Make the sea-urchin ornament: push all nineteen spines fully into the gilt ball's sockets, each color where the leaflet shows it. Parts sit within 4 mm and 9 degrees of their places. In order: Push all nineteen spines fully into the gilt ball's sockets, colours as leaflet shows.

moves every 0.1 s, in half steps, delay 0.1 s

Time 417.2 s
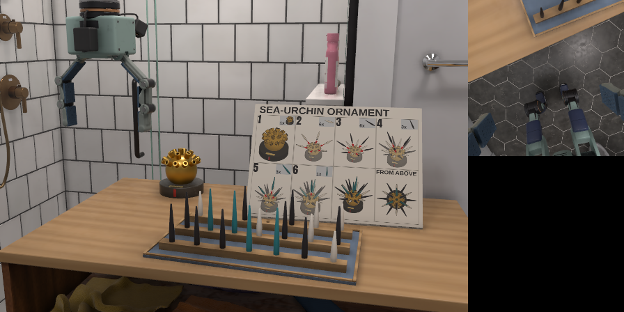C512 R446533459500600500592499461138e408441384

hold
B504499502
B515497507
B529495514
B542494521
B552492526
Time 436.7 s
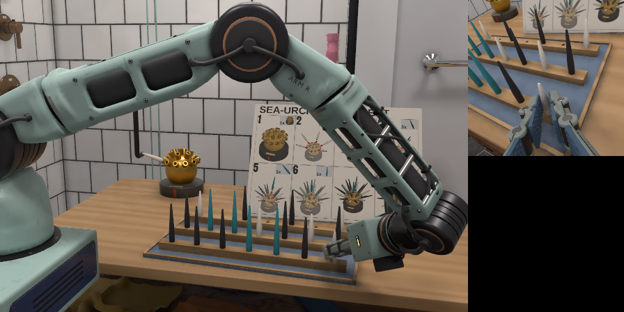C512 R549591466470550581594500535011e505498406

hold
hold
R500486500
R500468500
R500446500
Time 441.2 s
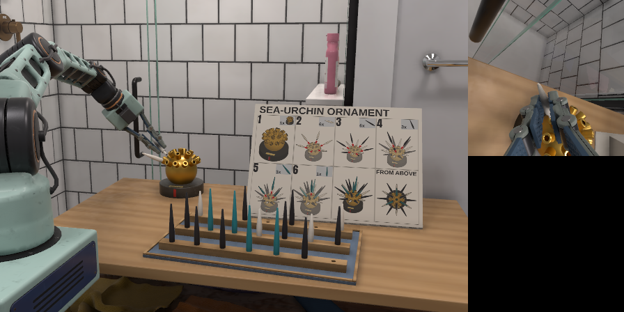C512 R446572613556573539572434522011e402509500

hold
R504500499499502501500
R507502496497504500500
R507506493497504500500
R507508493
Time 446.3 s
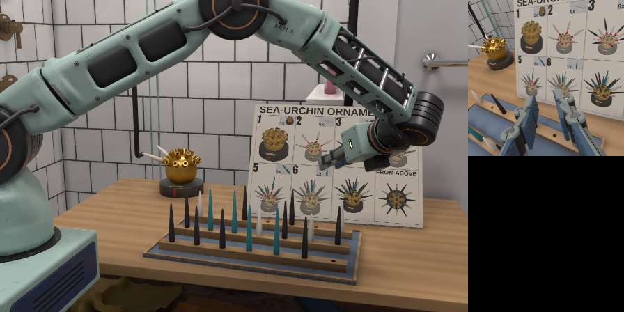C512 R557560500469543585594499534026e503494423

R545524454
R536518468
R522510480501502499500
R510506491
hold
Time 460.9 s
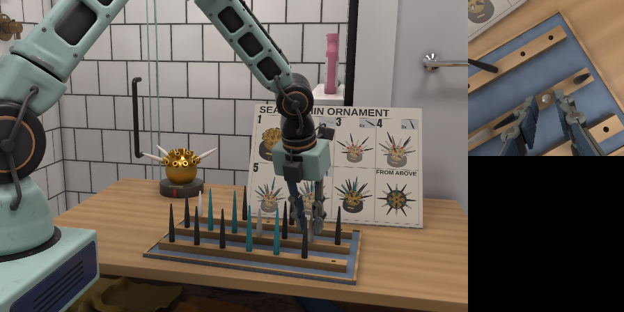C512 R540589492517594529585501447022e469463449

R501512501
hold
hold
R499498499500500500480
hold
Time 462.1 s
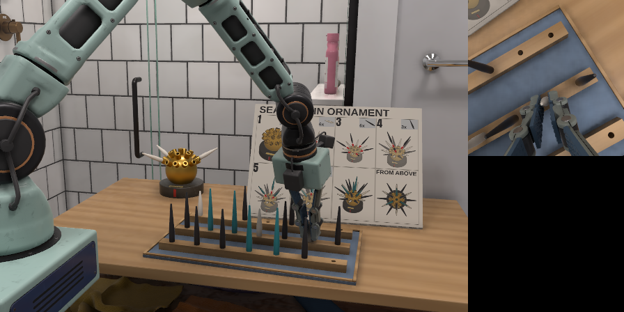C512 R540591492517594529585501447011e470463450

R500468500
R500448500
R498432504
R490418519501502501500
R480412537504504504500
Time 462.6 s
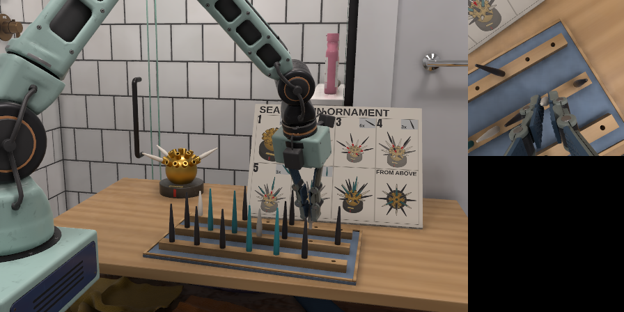C512 R539576493517594529584501446011e462457448

R467426556508508512500
R458446570515514519500
R456462577519520524500
R455472578518520526500
R453482580518520526500
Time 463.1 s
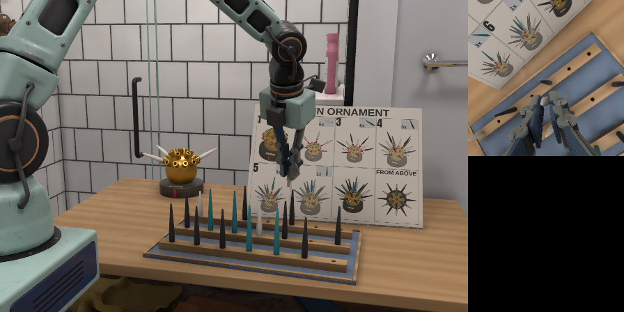C512 R528561511506592539574522436011e456455449

R453488580517518528500
R453492577517518528500
R453494580517518528500
R452496578515518529500
R452496578514518530500
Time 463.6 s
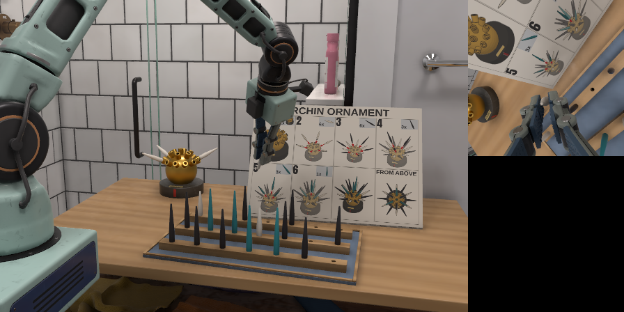C512 R515559533490585551553548430011e458458453

R453500577514518530500
R453502580514518530500e508522527
R453506577513516529500
R452508578512516532500
R453514577511516533500
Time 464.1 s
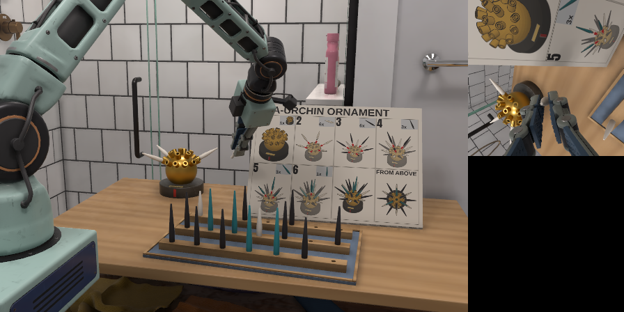C512 R501560554476574563524567430011e461464461

R456522577510516532500
R452530578510514529500
R451532577509510525500
R453532567506506516500
R459530556
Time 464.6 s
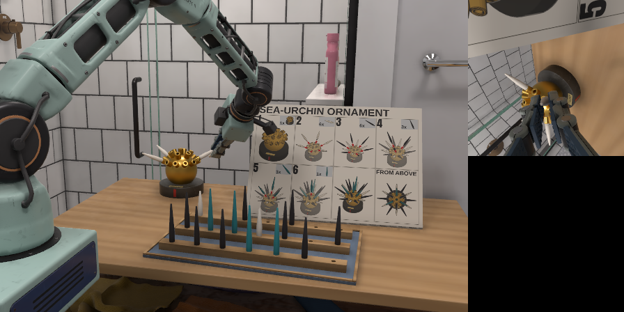C512 R488567574465562570499575433011e465475470

R465524539
R476518524
R487510512
hold
R500500500
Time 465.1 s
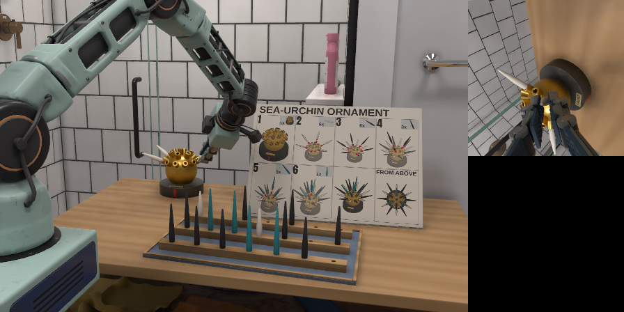C512 R483571581466562571499575434011e464478474

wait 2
R494502505500500503500
R490504509
R487508512501500501500
R488508511
R488508511
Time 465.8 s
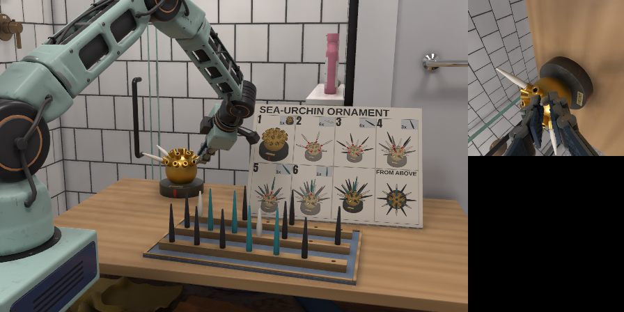C512 R480572583465561571498575434011e464479475

R488508511
R488510511
R490508509
R493504507
hold
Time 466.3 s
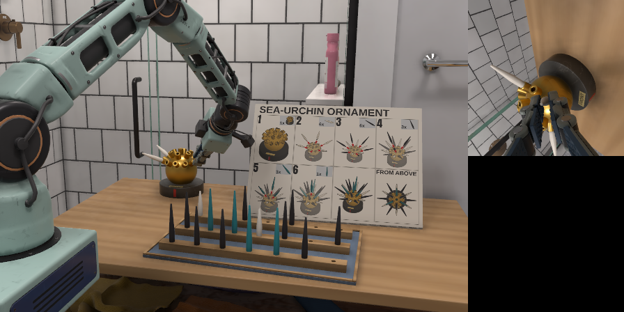C512 R478574585465561571498575434011e463481476

hold
R497502503500500500510
R497502503500500500509
hold
hold
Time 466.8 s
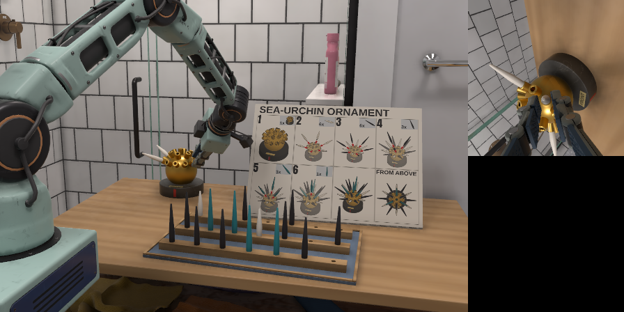C512 R477575585465561571498575434020e463481476

R505494493
R511484479
R519472464497502500506
R522464450494502500500
R523462442488504495500
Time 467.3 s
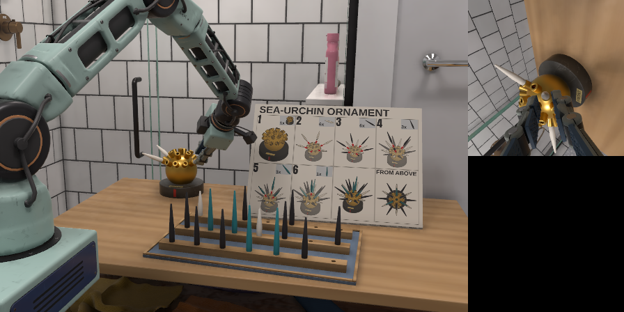C512 R481569578466562570498574433025e462475472

R527464435476508492500
R525464432469510490500
R523470430467512487500
R523478430465514485500
R525482432468514486500
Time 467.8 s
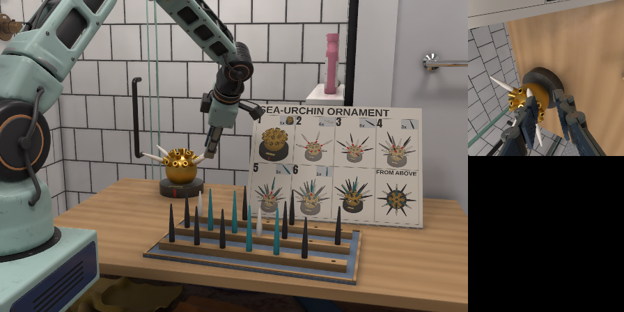C512 R488561560480581555496555417026e450462465

R526488431468514486500
R525494429467516484500
R525498429468516483500
R523502430468516483500
R526504431468516480500
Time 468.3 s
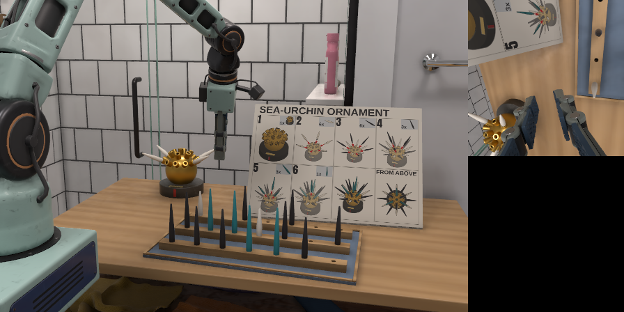C512 R495560541500595531490531406026e438457463

R525506432468516480500
R525506429471518480500
R525508429471518480500
R525510429471516477500e455510522
R526512428471516477500e453514526
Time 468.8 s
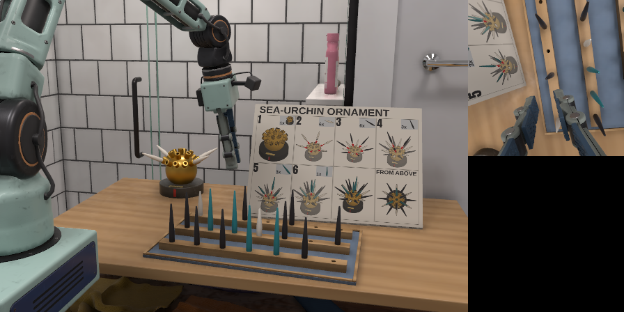C512 R502562522521598505478509403026e428456466

R525510429477514480500
R525508426482512484500
R523506436489506491500
R518506451
R513504470
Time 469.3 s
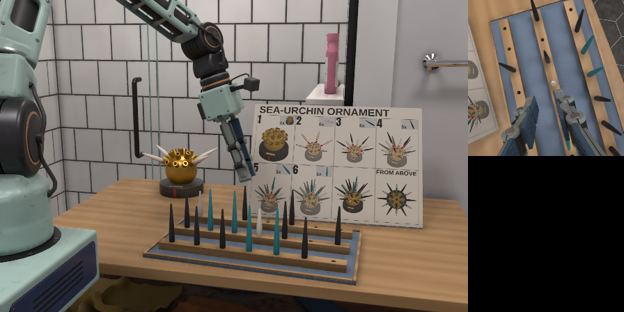C512 R508564504532594490471500404026e423457467

R505502488499500499500
hold
hold
hold
R501514499
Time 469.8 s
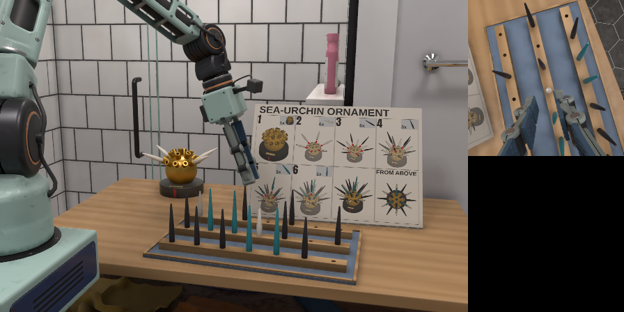C512 R509564503532594490471500404026e423456466

R504530499500502500500
R510552496
R513568494
R512574495
R512570495
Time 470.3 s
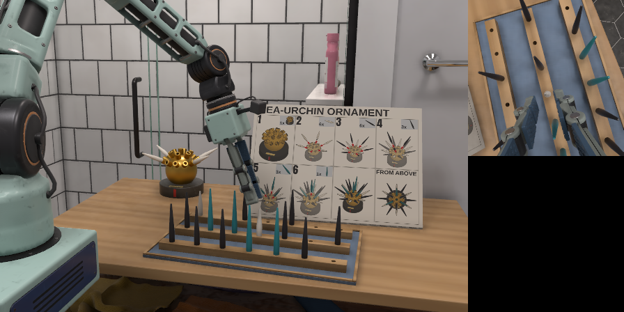C512 R511579502532594489470499405026e427463474

R510558496
R507548496501500499494
R506534497
R503522497
R501512499
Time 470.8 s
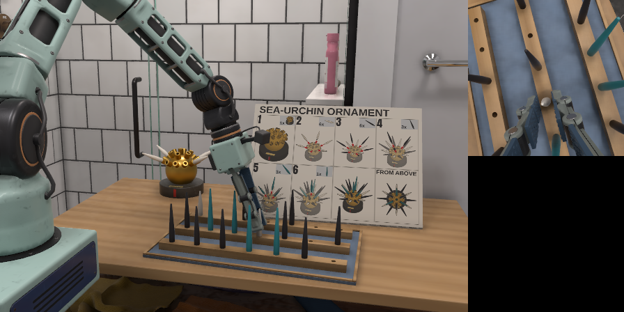C512 R513591501533594489470500405020e431468479

hold
hold
R500500500500500500480
hold
hold
hold
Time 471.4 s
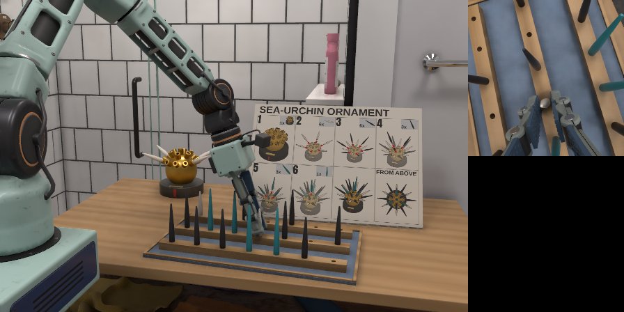C512 R513591501533594489470500405012e431468479

hold
hold
R500484500
R500466500
R500444500
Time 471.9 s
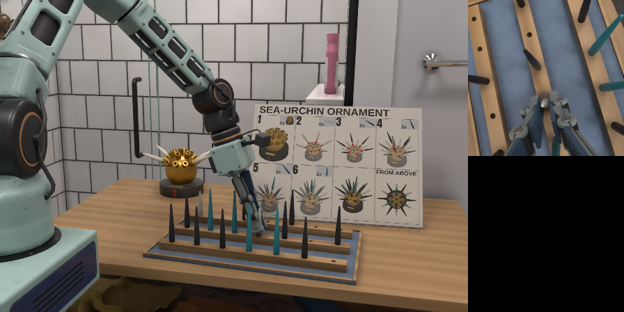C512 R513589501533594490470500405011e430467477

R498430504
R488418516504506502500
R477412531507510502500
R471430537514518504500
R471454540521526503500
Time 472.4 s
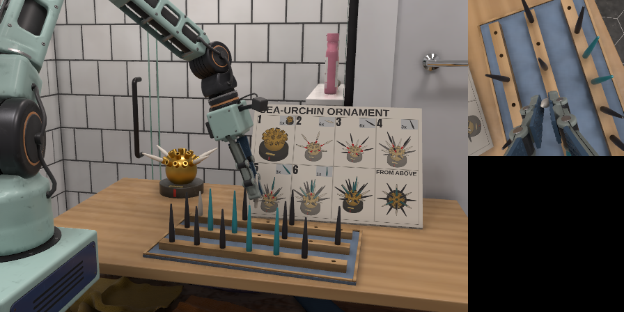C512 R510569505532595492465504406011e425458468

R471470537524528505500
R471478537524528505500
R471482537524528505500
R470486538525528507500
R471486537524528508500
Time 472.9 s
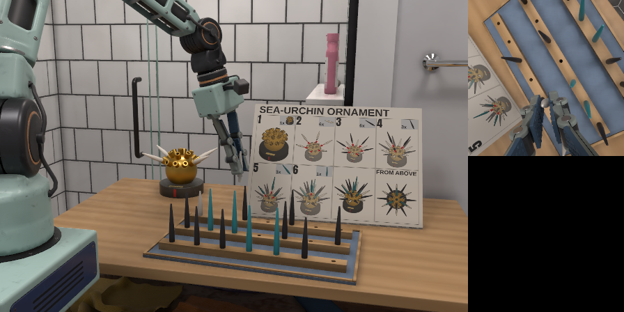C512 R502561516527596505441521422011e421454463

R471488537525528510500
R470490538523528511500
R468492539523528511500
R471492540521528511500
R470494538522528512500
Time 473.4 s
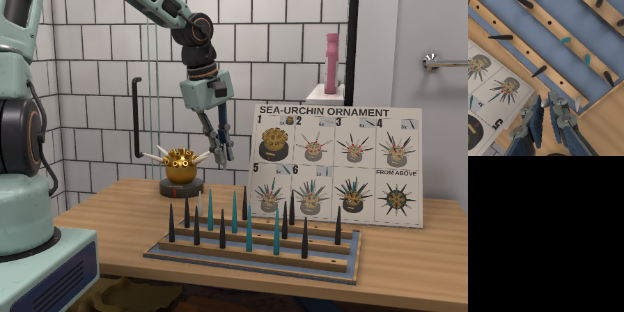C512 R493559526521596520421528446011e419453461

R470494538522528512500
R470496538521526514500
R468496539522526515500
R470496538522528515500
R470496538522528518500
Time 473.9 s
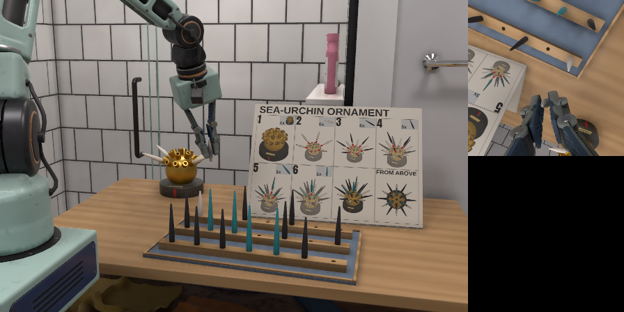C512 R485557536515593534407525474011e418452459

R470498538519526518500
R471500537519526518500
R468502537519526518500
R470502538520526519500
R470504538519524521500
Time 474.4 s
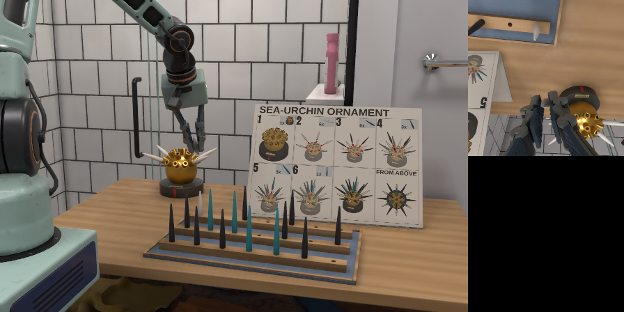C512 R476557547510588547401510502011e418452459

R470506538517524522500
R468508539519524524500
R470512538519524524500
R471516537517524522500
R467522544516524523500
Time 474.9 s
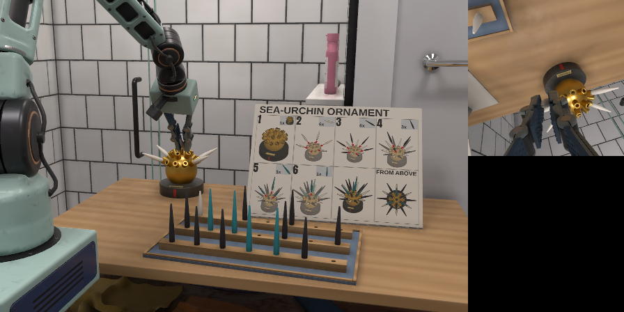C512 R468559557504581559404486525011e420453461

R465526551516520523500
R469532555512514516500e499526538
R474536555507506507500
R482534546503502503500
R493526531
